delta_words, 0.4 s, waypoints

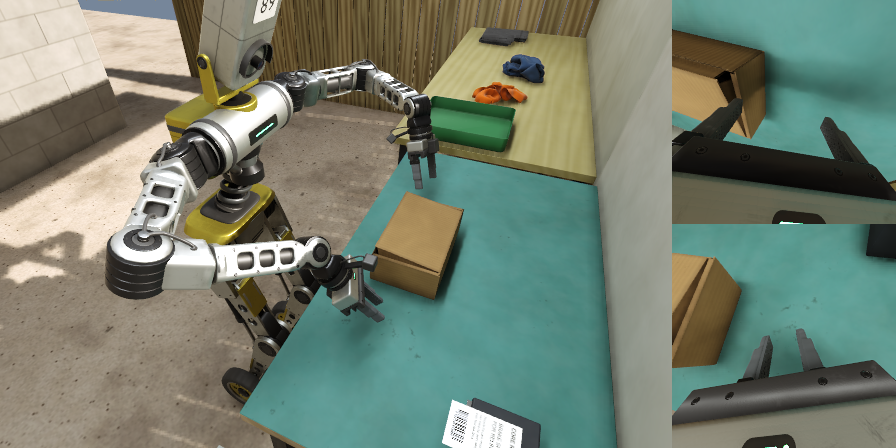R 78 672 513, 64 77 -3, -2 -3 -100, 34. L 256 642 952, 18 91 -38, 52 24 82, 110. Base. Camera 745, -1 65 76, 100 1 0

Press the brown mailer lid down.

R right 31 up 31 near 110 tipnear 34 ccw 20 tipright 4 close 1 L left 8 up 26 near 71 tipaway 10 ccw 3 tipleft 10 open 1 B500500500
